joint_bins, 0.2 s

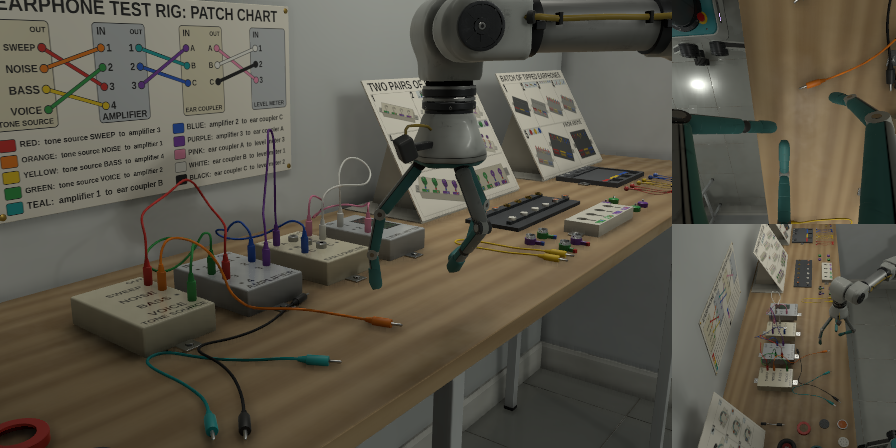R joints 104 82 -98 129 91 -90 80, 454 -389 51, -2 0 -100, 84 -55 -2, 65, tips 0 -17 168, 71 41 200, -15 9 167. Torso joints 257. Base. Camera 67 282 318, 62 -75 -25, -77 -64 0

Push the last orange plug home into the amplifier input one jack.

137 116 117 117 134 127 103 86 128 128 128 123 125 128 128 128 128 128 128 128 128
